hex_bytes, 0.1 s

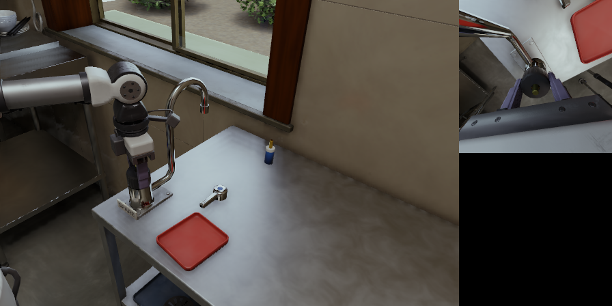R -179 499 612, 0 100 1, 53 0 -85, 50. Base. Camera 584, 3 57 82, 100 -5 0

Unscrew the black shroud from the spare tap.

8008008008077FB7DF70E800800800
